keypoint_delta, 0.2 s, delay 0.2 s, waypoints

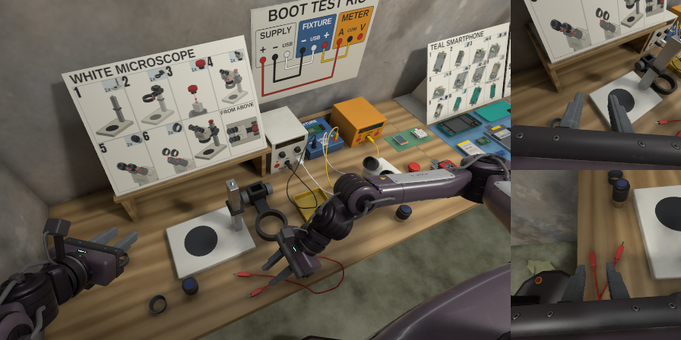R 29 691 248, -62 74 -27, -41 -1 91, 29. L -283 533 271, 18 59 79, 98 0 -22, 35. Base. Camera 762, -1 77 64, 100 1 0

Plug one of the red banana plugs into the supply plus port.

R492511493495499507502499495 L500500500499500500500500500 B500500500
